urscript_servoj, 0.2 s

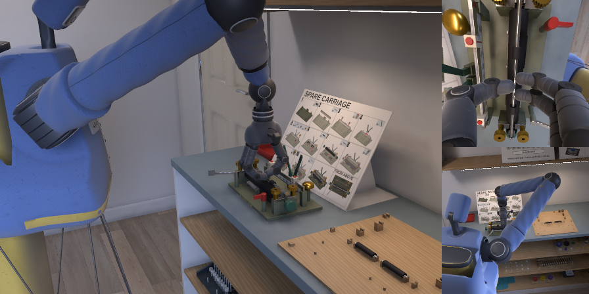R joints 124 33 -122 123 -65 17 -15, 634 -137 71, 0 0 -100, -98 -20 0, 0, tips 0 -13 158, 15 9 159, -15 9 159. Torso joints 586. Base. Camera 323 -1454 597, 13 94 -30, 99 -15 -5
servoj([2.1639, 0.5706, -2.1213, 2.1507, -1.1321, 0.2956, -0.2618])
rq_move(255)
set_thumb([0.000, -0.013, 0.158])
set_index([0.015, 0.009, 0.159])
set_middle([-0.015, 0.009, 0.159])
set_torso([0.586])
set_base([0.000, 0.000, 0.0000])

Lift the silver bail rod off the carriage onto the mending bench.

servoj([2.1767, 0.5725, -2.1123, 2.1508, -1.1411, 0.3128, -0.2616])
set_thumb([0.000, -0.010, 0.157])
set_index([0.015, 0.007, 0.159])
set_middle([-0.015, 0.007, 0.159])
